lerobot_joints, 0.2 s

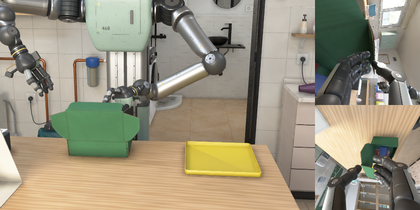R joints 108 62 -116 108 -46 20 -37, 547 -216 255, 16 54 -83, -99 7 -14, 28, tips 0 -24 145, 23 22 146, 0 22 146, -23 22 146. L joints 51 36 -118 116 70 -31 -155, 521 16 193, 89 -45 -11, 3 -17 98, 4, tips 0 18 143, 23 -3 144, 0 -3 145, -23 -3 145. Torso joints 892. Base. Camera 2025 313 595, -97 -7 -25, -7 100 1
{"right_j1.pos": 108.1, "right_j2.pos": 62.4, "right_j3.pos": -116.4, "right_j4.pos": 108.0, "right_j5.pos": -46.2, "right_j6.pos": 20.1, "right_j7.pos": -37.2, "right_grip.pos": 22, "right_thumb_x.pos": 0.0, "right_thumb_y.pos": -23.6, "right_thumb_z.pos": 144.6, "right_index_x.pos": 23.0, "right_index_y.pos": 22.0, "right_index_z.pos": 146.1, "right_middle_x.pos": 0.0, "right_middle_y.pos": 21.9, "right_middle_z.pos": 146.3, "right_ring_x.pos": -23.0, "right_ring_y.pos": 21.7, "right_ring_z.pos": 146.4, "left_j1.pos": 50.7, "left_j2.pos": 36.3, "left_j3.pos": -118.1, "left_j4.pos": 116.1, "left_j5.pos": 70.3, "left_j6.pos": -31.4, "left_j7.pos": -154.7, "left_grip.pos": 3, "left_thumb_x.pos": 0.0, "left_thumb_y.pos": 18.3, "left_thumb_z.pos": 143.2, "left_index_x.pos": 23.0, "left_index_y.pos": -3.1, "left_index_z.pos": 144.5, "left_middle_x.pos": 0.0, "left_middle_y.pos": -2.9, "left_middle_z.pos": 144.6, "left_ring_x.pos": -23.0, "left_ring_y.pos": -3.0, "left_ring_z.pos": 144.5, "t1.pos": 892.5, "forward.pos": 0.0, "left.pos": 0.0, "turn_left.pos": 0.0}

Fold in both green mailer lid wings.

{"right_j1.pos": 108.2, "right_j2.pos": 62.4, "right_j3.pos": -116.3, "right_j4.pos": 107.9, "right_j5.pos": -46.3, "right_j6.pos": 20.2, "right_j7.pos": -37.1, "right_grip.pos": 22, "right_thumb_x.pos": 0.0, "right_thumb_y.pos": -23.3, "right_thumb_z.pos": 144.4, "right_index_x.pos": 23.0, "right_index_y.pos": 22.2, "right_index_z.pos": 146.1, "right_middle_x.pos": 0.0, "right_middle_y.pos": 22.0, "right_middle_z.pos": 146.3, "right_ring_x.pos": -23.0, "right_ring_y.pos": 21.9, "right_ring_z.pos": 146.3, "left_j1.pos": 48.9, "left_j2.pos": 35.9, "left_j3.pos": -117.0, "left_j4.pos": 114.5, "left_j5.pos": 71.0, "left_j6.pos": -29.4, "left_j7.pos": -156.7, "left_grip.pos": 0, "left_thumb_x.pos": 0.0, "left_thumb_y.pos": 14.3, "left_thumb_z.pos": 142.1, "left_index_x.pos": 23.0, "left_index_y.pos": -2.9, "left_index_z.pos": 144.4, "left_middle_x.pos": 0.0, "left_middle_y.pos": -2.7, "left_middle_z.pos": 144.4, "left_ring_x.pos": -23.0, "left_ring_y.pos": -2.7, "left_ring_z.pos": 144.4, "t1.pos": 891.0, "forward.pos": -0.1, "left.pos": 0.1, "turn_left.pos": 0.0}
